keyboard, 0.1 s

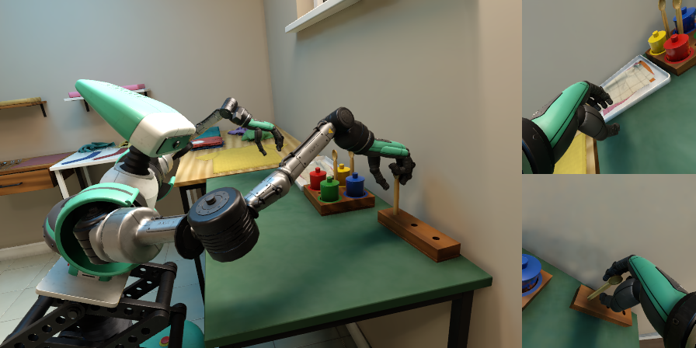R 290 289 706, 24 97 5, 96 -24 16, 24, tips 15 27 124, 24 67 125, 6 66 125, -10 41 66, -21 39 59. L 8 287 1138, 18 98 2, -98 18 -11, 41, tips 14 -19 124, 21 -75 125, 4 -75 126, -13 -75 122, -28 -77 109. Base. Camera 1189, -4 31 95, 99 11 0

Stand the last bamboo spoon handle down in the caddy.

R> x9
